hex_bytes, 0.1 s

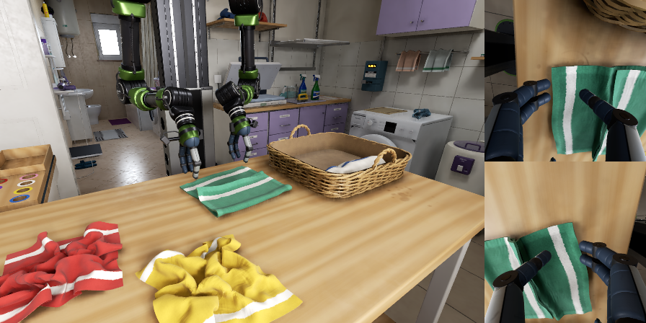R -164 325 750, 2 100 -3, -53 4 84, 43, tips 0 -30 145, 12 29 146, -12 30 147. L -4 325 888, 2 100 -3, 59 -4 -81, 43, tips 0 30 145, 12 -31 147, -12 -30 146. Base. Camera 1263, 0 36 93, 100 0 0

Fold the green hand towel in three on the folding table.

8077FA811800800800B0F8008447F18007CD7FE8007B97F17FC7F78157EB8167DFAD38007CB7F180082A7F18008257F1800800800
